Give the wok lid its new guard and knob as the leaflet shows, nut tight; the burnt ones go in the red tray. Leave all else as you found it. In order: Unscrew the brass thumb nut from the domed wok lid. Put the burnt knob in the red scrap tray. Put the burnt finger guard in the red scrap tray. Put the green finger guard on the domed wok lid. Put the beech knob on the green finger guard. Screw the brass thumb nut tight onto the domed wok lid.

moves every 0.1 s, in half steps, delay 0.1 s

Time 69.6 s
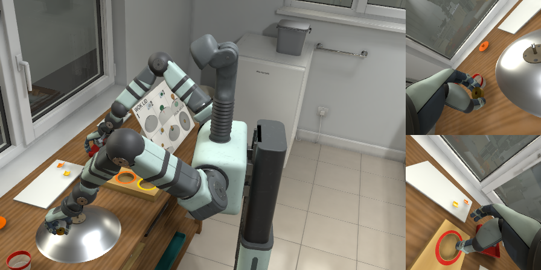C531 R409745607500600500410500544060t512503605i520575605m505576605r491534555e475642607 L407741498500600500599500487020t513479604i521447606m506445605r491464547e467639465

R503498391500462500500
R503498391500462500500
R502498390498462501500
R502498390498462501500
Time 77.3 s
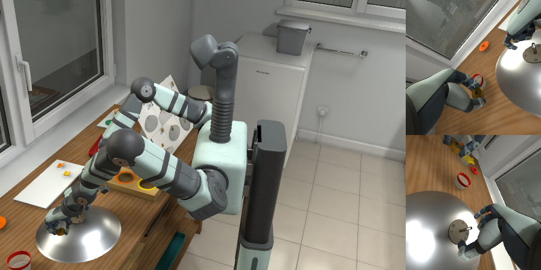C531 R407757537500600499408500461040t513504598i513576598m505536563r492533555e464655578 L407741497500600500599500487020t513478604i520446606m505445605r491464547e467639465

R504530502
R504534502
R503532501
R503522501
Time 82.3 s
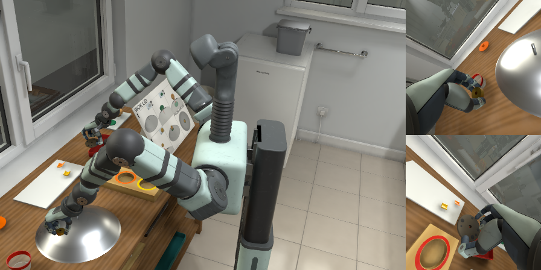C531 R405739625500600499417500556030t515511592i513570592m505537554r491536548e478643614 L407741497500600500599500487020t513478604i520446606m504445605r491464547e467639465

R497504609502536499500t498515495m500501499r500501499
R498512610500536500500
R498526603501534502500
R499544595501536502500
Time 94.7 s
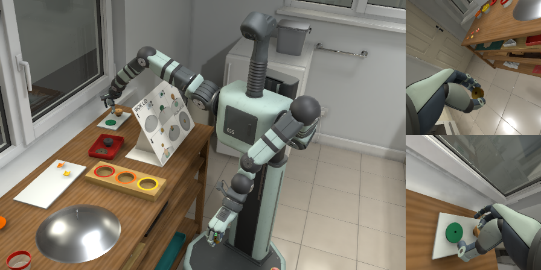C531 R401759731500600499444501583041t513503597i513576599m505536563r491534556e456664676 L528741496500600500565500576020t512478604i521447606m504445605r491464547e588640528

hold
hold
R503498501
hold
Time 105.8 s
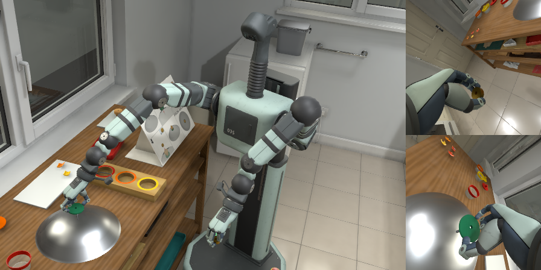C531 R408753536499600500426499433031t513511591i513570592m505538552r491537547e471668595 L529742496500600500565500576020t512478604i520446605m505445605r491464547e588640528

R502492503
R502494503
R502502503
R502508503
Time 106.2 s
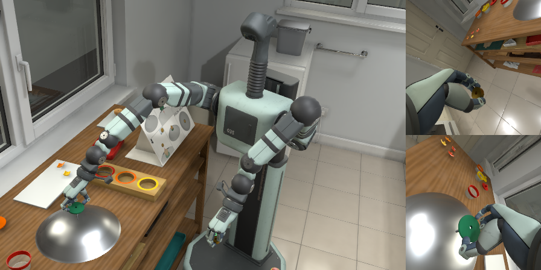C531 R408753537500600500426500433031t513511591i513570592m505538552r491537547e472667595 L529741496500600500565500576020t512478604i520446605m505445605r491464547e589639528

R501508502
R499506503
hold
hold
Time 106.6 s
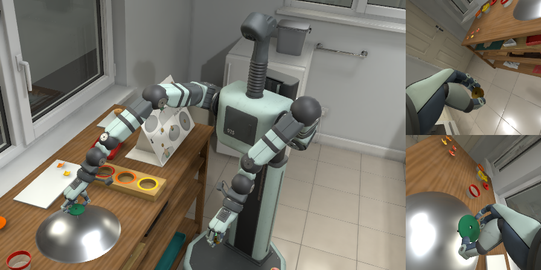C531 R408755537500600500426500433031t513510591i513570592m505538552r491537547e471668595 L529741496500600500565500576020t512478604i520446605m505445605r491464547e589639528

hold
R499500503
R499504503
R501508502
R501508502
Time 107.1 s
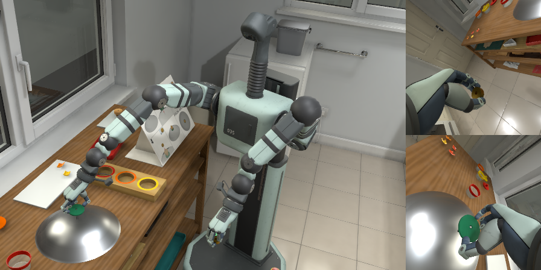C531 R408755537500600500426500433031t513510591i513570592m505538552r491537547e471669595 L529741496500600500565500576020t512478604i520446605m505445605r491464547e589639528

R501506502
R501504502
hold
hold
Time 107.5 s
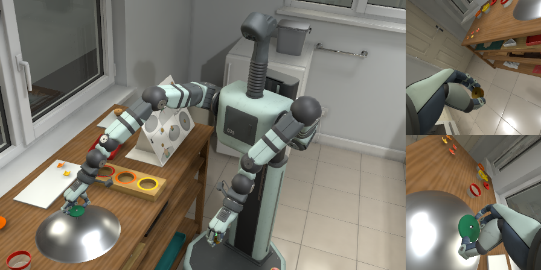C531 R408756537499600500426499433031t513510591i513570592m505538552r491537547e471670595 L529741496500600500565500576020t512478604i520446605m505445605r491464547e588639528

hold
R502508503
R502514503
R502526503
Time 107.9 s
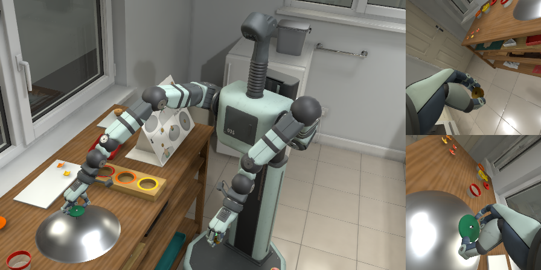C531 R408757537499600499426499433031t513510591i513570592m505538552r491537547e471670595 L529741496500600500565500576020t512478604i520446605m505445605r491464547e588639528

R501538502
R502548503
R502558503t500505499i500495500m500499501r500499501
R502560503
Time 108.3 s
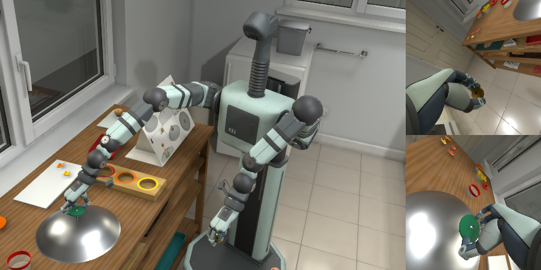C531 R408757536497600498426497433032t513510591i513570589m505538552r491537547e470672595 L530741496499600500565501576020t512478604i520446605m505445605r491464547e588640528

R498548501
Rt500505499i501493499m500500501r500500501
Rt500504499i501494500m500500501
R506500505
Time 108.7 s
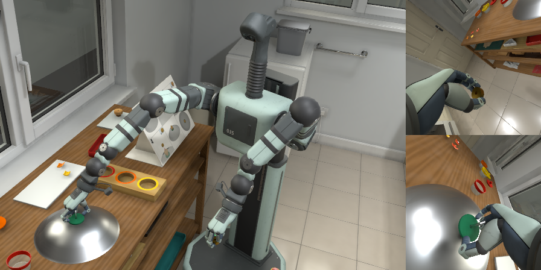C531 R408765537499600500426499433027t513513591i513567591m505537554r491536548e470676594 L529741496500600500565500576020t512478604i520446605m505445605r491464547e589639528

Rt500504499i500496500m500500501
Rt500505500i500496500
hold
Rt500501502i500500503m500500501r500499501
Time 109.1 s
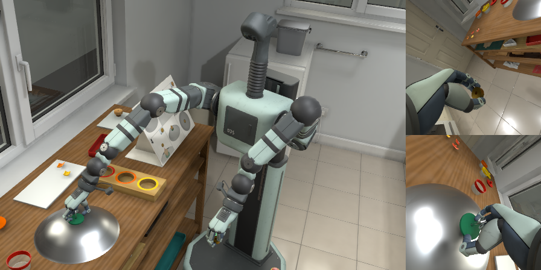C531 R408765537500600500426499433023t513515591i514563590m505537555r491536548e470677594 L529741496500600500565500576020t512478604i520446605m505445605r491464547e589639528

R501498502t500495505i499508507m500499504r500499504
Rt500488507i499513508m500500505r500499505
Ri499515507m500500505r500499505
Rt499492503i499515505m500500504r500499504
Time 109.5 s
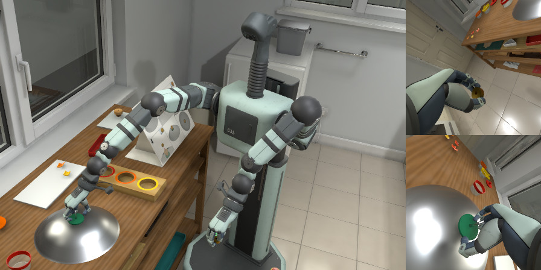C531 R408764536499600499426498433031t513508597i513566596m505537559r491535552e470676594 L529741496500600500565500576020t512478604i520446605m505445605r491464547e588639528

Ri499515503
Ri500514502
Rt500499500i500507500m500500501
R502502503i501500500
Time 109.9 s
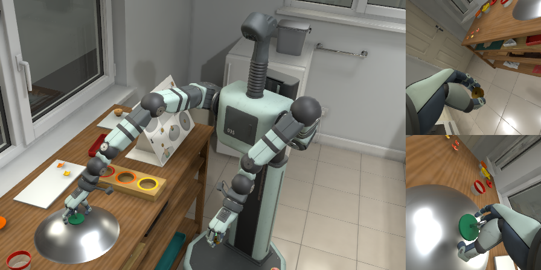C531 R408765536499600499426499433045t512502598i513583600m505537562r491534555e470676594 L528742496500600500565500576020t512478604i520446605m505445605r491464547e588640528

R503498505i500497500
Ri500496500
R502494503i500494500
R501484502i500494500
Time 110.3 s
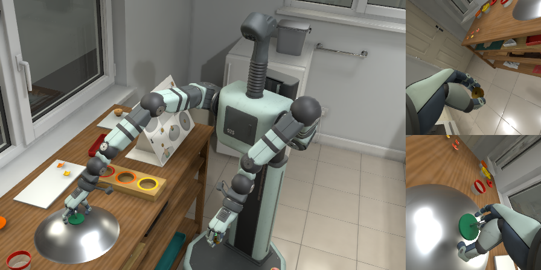C531 R408764537499600500426499433045t512502598i513582599m505537562r491534555e470676594 L529741496500600500565500576020t512478604i520446605m505445605r491464547e588639528

R501468502i500495500
R501448502i500498500
R502432503
R501424509500502500500
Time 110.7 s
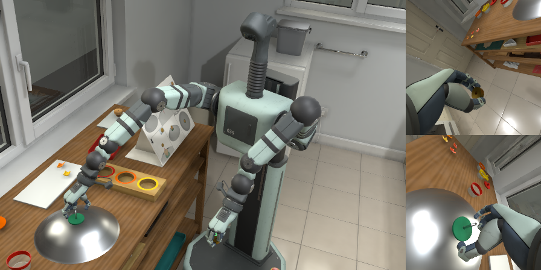C531 R408757537500600500426499433042t512502598i513576599m505537562r491534555e471671595 L529741496500600500565500576020t512478604i520446605m505445605r491464547e589639528

R495426518500506500500t500502498i500499498
R484438547500514500500t500503499i500498500
R475454577500520500500t500506500i500495500m500500498r500500499
R470470598500524500500t500502497i500498497m501500500r501500500e497458531
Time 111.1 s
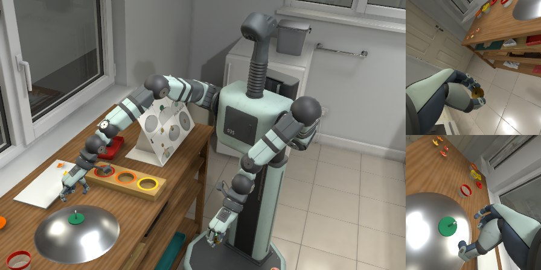C531 R406743543499600500421499438039t512504597i513574598m505537562r491534555e473660598 L529741496500600500565500576020t512478604i520446605m505445605r491464547e589639528

R468484606500526500500t500502500i500498499m500500499r500500499e494468531
R469494611500526500500t500504500i500496499m500500498r500500498e489474534
R470496612502526499500t500499501i500501500m500500501r500500501e486478536
R474498610502526499500t500501500i500498499m500500501r500500501
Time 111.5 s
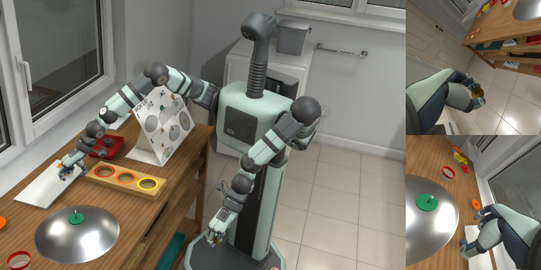C531 R398740569499600500410499456033t512508597i513570597m505537561r492534554e471650608 L529741496500600500565500576020t512478604i520446605m505445605r491464547e588639528

R476498611500526500500t500504499i500496499m500500498r500501498
R477498612500526500500t500498500i500502500m500500501r500500501
R479498611500526500500t500497498i500504499r500500501
R483500613500526500500
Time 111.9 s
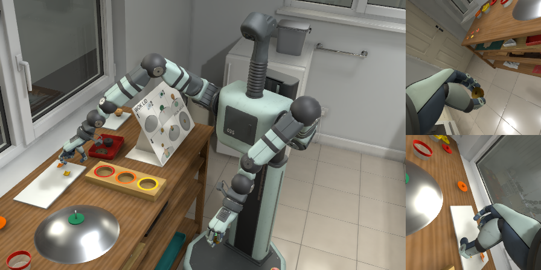C531 R393740589500600500404500472032t512508596i513570596m505537561r492534554e469646614 L529741496500600500565500576020t512478604i520446605m505445605r491464547e588639528

R485498612500526500500
R486498614500526500500 Lt501489497i499505499
R487498613500526500500
R490498613503526501500
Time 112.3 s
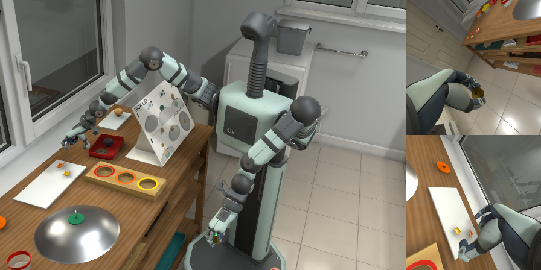C531 R390740613500600499400500491037t512506595i513573595m505537563r492534556e466644624 L528741496500600500565500576020t512478604i521446606m505445605r491464547e588639528

R493498614503526501500
R497498613500526500500
R497498613500526500500
R500498614500526500500
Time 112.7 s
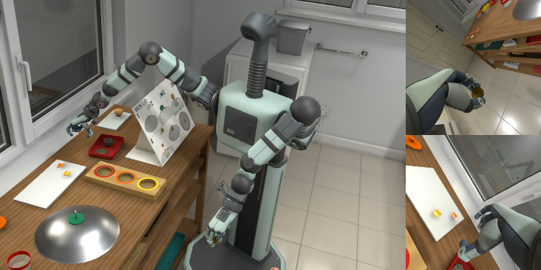C531 R388740640500600500401500512037t512506595i513573595m505537563r492534556e463642636 L528741496500600500565500576020t512478604i521446606m505445605r491464547e588639528

R502498613500526500500
R505498613500526500500
R506496612501526502500
R509496613501526502500
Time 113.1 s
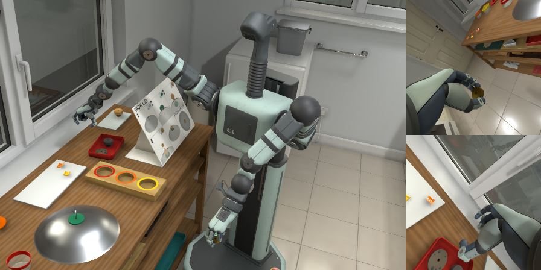C531 R388740662500600500404500529037t512506595i513573595m505537563r492534556e462642644 L528741496500600500565500576020t512478604i521446606m505445605r491464547e588640528

R512498613500526500500
R515498614500528500500
R516498612500526500500
R519496613500526500500
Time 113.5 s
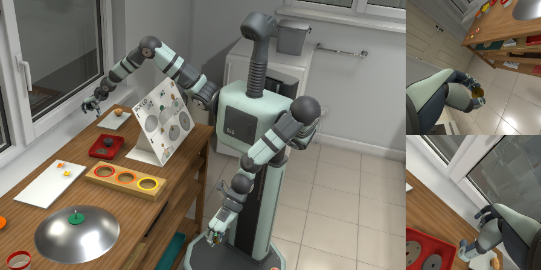C531 R390740685500600500412500547037t512506595i513573595m505537563r492534556e461644654 L528741496500600500565500576020t512478604i521446606m505445605r491464547e588640528

R521498612500526500500
R523498612503526501500
R524498610503526501500e488526525
R525496611500526500500e488528525
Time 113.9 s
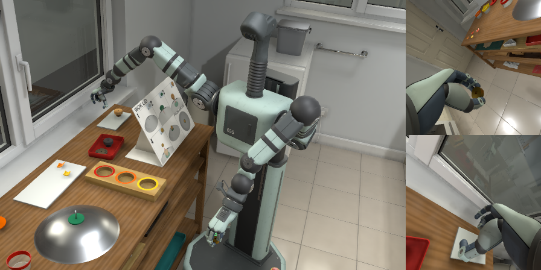C531 R394740709500600500422500563037t512506595i513573595m505537563r492534556e461647664 L528741496500600500565500576020t512478604i521446606m505445605r491464547e588640528

R528498609500526500500e489532530
R532502611500526500500e492536537
R533508608501526502500e493540543
R533520606501526502500e491552543
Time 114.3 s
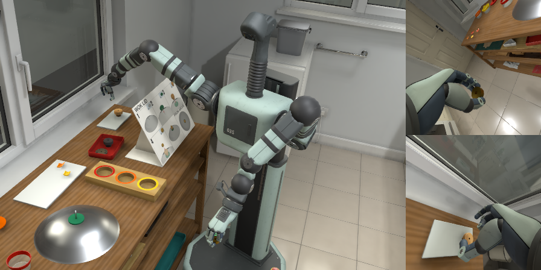C531 R400741733501600500436501577037t512506595i513573595m505537563r492534556e459653670 L528741496500600500565500576020t512478604i521446606m505445605r491464547e588640528

R533534598500526500500e493560546
R530556583500528500500
R523572562501526502500
R517568539501520502500
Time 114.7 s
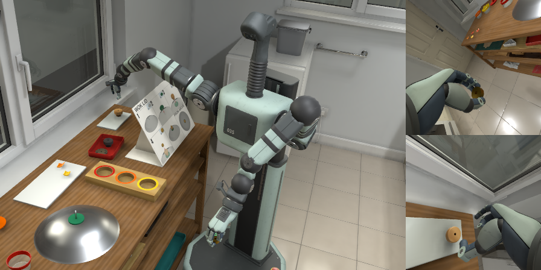C531 R406753753500600499454501589037t512506595i513573595m505537563r492534556e458669683 L528741496500600500565500576020t512478604i521446606m505445605r491464547e588640528

R511550519500514500500
R505524507
R503506501
hold
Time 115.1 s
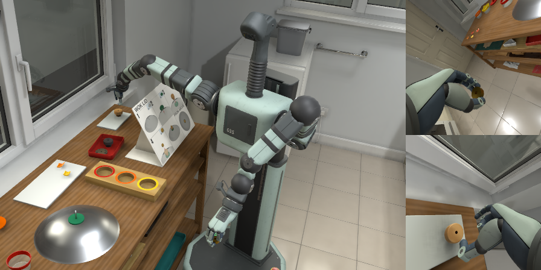C531 R407760756500600499460501591037t512506595i513573595m505537563r492534556e458675686 L528741496500600500565500576020t512478604i521446606m505445605r491464547e588640528

hold
R503498501
Rt500499502i500502503m500500503
Rt501494507i502508508m499502517
Rt501489509i505517507m499519535
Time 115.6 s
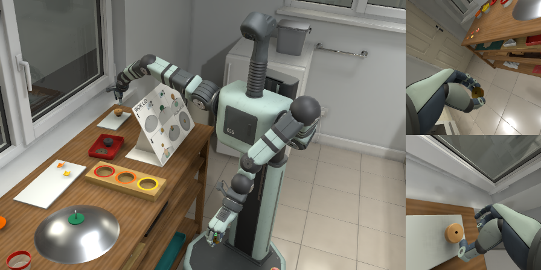C531 R407760756500600499460501591038t512505596i513575597m505536565r492534556e458675686 L528741496500600500565500576020t512478604i521446606m505445605r491464547e588640528

Rt499487506i506511505m499546537
Rt501491502i505508501m501545525
Rt500496500i503500501m501531508
Rm501514500
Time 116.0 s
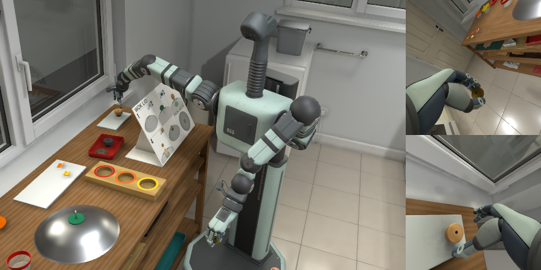C531 R407760756500600499459501591080t513492603i519590604m505578606r492534556e458675686 L528741496500600500565500576020t512478604i521446606m505445605r491464547e588640528

Rm500509499
Rt500499500m500506500
Rt500498500
Ri500501500
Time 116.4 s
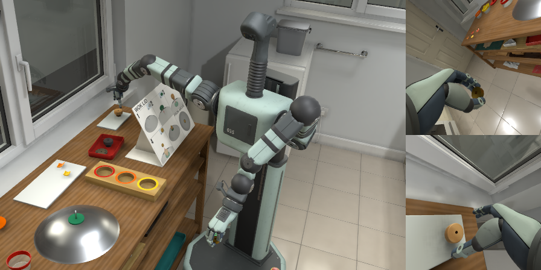C531 R407760756500600499459501591081t513490603i520589604m505590605r492534556e458675686 L528741496500600500565500576020t512478604i521445606m505445605r491464547e588640528

hold
hold
R502502499t500503501i500493501m500497500
R502508496t500506501i500490501m500493500
R504514495t500509501i500488501m500490500
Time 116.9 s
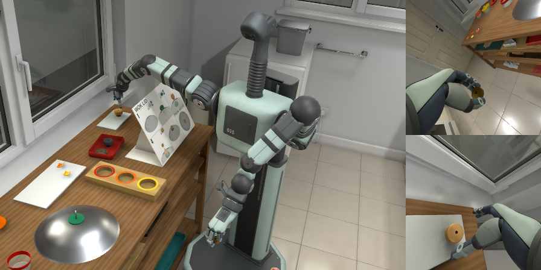C531 R407760756500600499460501591081t513490604i520585605m505588605r492534556e457676686 L528741496500600500565500576020t512478604i521446606m505445605r491464547e588640528

R503518493t500511501i500494500m500489500
R503526493t499510500i500495500m500490500
R504530495t499504500i500496500m500495500
R503534498t500504500i500495500m500495500
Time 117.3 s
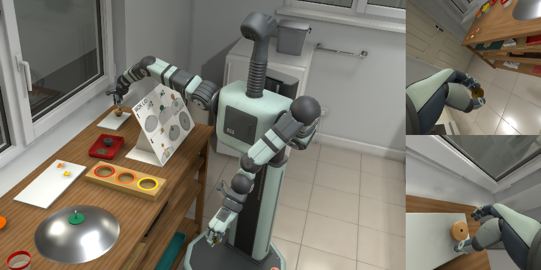C531 R407764754500600499459501591063t513501605i520576605m505577605r492534556e457677686 L528741496500600500565500576020t512478604i521446606m505445605r491464547e588640528

R502532499t500504500i500495500m500495500
R503524501i500496500m500495500
R502512499t500504500i500495500m500495500
Rt500504500i500495500m500495500
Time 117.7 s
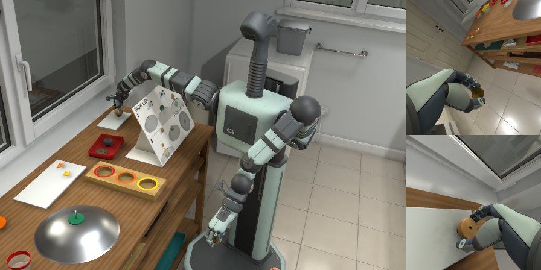C531 R407771754500600499460501591051t512507605i520570605m505570605r492534556e458683688 L528741496500600500565500576020t512478604i521445606m505445605r491464547e588640528

R503498501t500504500i500495500m500495500
Rt500504500i500495500m500495500
Rt500504500i500495500m500495500
Rt500499500i500498500m500495500
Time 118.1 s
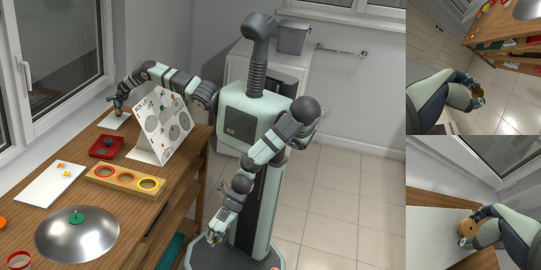C531 R407772754500600499460501591042t512510605i520565605m505565606r492534556e458683688 L528741496500600500565500576020t512478604i521446606m505445605r491464547e588640528

Rt500504499m500499499
Rt501509499i500497499m500498499r500500498
Rt501514498i500495499m500497498
Rt501512499m500495499r500500497
Rt501512499i499493499m500493499
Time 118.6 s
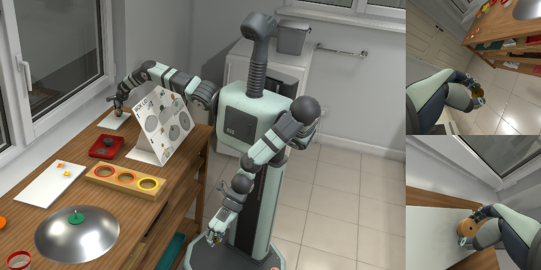C531 R407772754500600499460501591040t513511604i520564605m505564605r492534554e458683688 L528741496500600500565500576020t512478604i521446606m505445605r491464547e588640528

Rr500500498
Rr500500498
Rr500500498
R503496501
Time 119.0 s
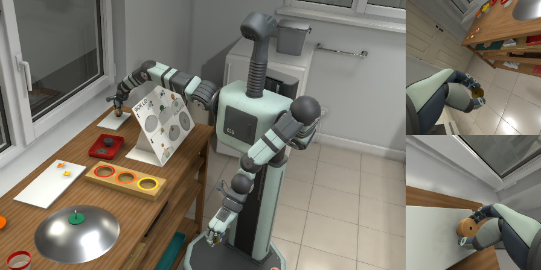C531 R407772754500600499460501591040t513511604i520563605m505563606r492534551e458683688 L528741496500600500565500576020t512478604i521446606m505445605r491464547e588640528

R503488501m500495498r500500498
R503476501
R502458499
R501442494500496500500t500513499r500501498
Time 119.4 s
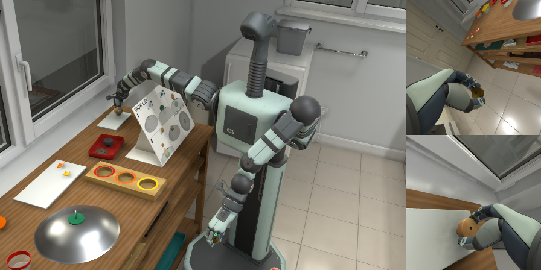C531 R407767754500600499460501591040t513511604i520563605m505563605r492534549e457679687 L528741496500600500565500576020t512478604i521446606m505445605r491464547e588640528

R498424482501488502500
R493414468500482500500
R484420445500478500500
R477436424500474500500r500501499
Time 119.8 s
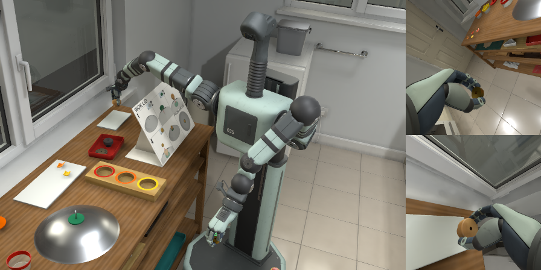C531 R405751747500600500449500586040t512511605i520563605m505563605r492535547e457666679 L528741496500600500565500576020t512478604i521445606m505445605r491464547e588640528

R473458404500472500500
R472474395500474500500
R474486394499474498500
R474494392499474498500
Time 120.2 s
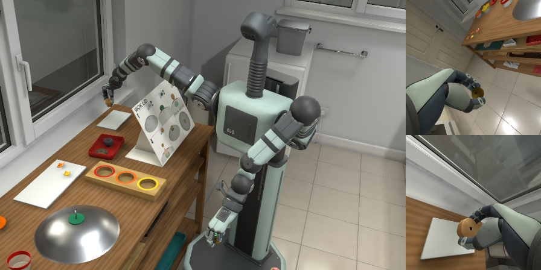C531 R399745729500600500435500576040t512511605i520563605m505563605r492536547e456657669 L528741496500600500565500576020t512478604i521446606m505445605r491464547e588640528

R475498393500474500500
R478498389500474500500
R482498391500474500500
R483498390498472501500
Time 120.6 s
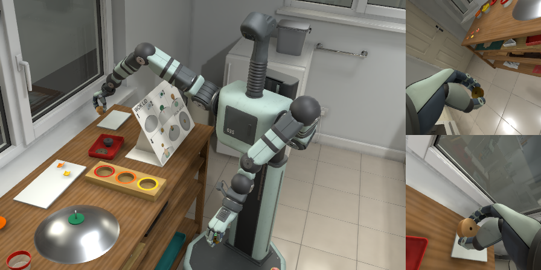C531 R393745703500600501420500560040t512511605i520563605m505563605r492536547e456651655 L528741496500600500565500576020t512478604i521445606m505445605r491464547e588640528

R485498389497472499500
R486498391499474498500
R488498387500474500500
R491498387500474500500
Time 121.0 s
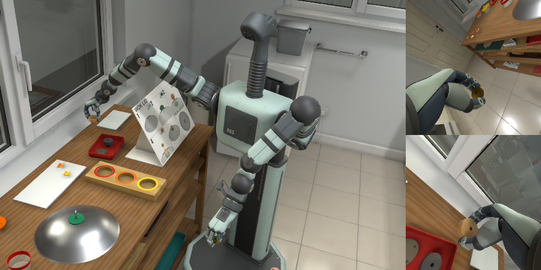C531 R390745679500600501410500543040t512511605i520563605m505563605r492536547e458649644 L528741496500600500565500576020t512478604i521445606m505445605r491464547e588640528

R495500390500474500500
R495498390498474501500
R498498390498474501500
R499498389500474500500
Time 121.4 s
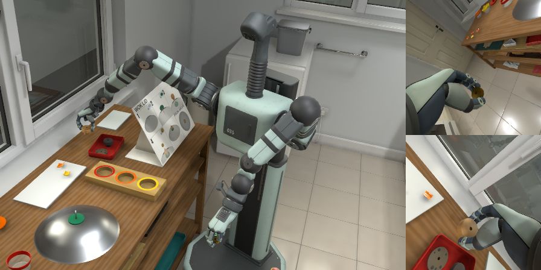C531 R388745658500600500404500527040t512511605i520563605m505563605r492536547e459648636 L528741496500600500565500576020t512478604i521445606m505445605r491464547e588640528

R504498388500474500500
R504498386500472500500
R506498389500472500500
R509498390500474500500
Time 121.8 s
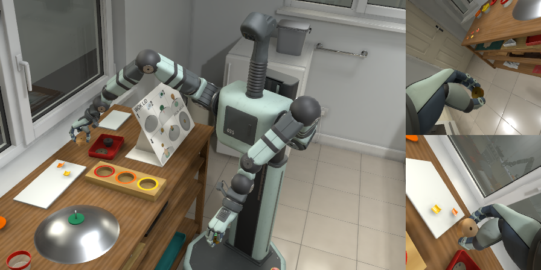C531 R389745631500600501400500505040t512511605i520563605m505563605r492536547e463648623 L528741496500600500565500576020t512478604i521445606m505445605r491464547e588640528

R511498388498474501500
R514498389498474501500t502513498
R516498389500474500500
R518498391500474500500
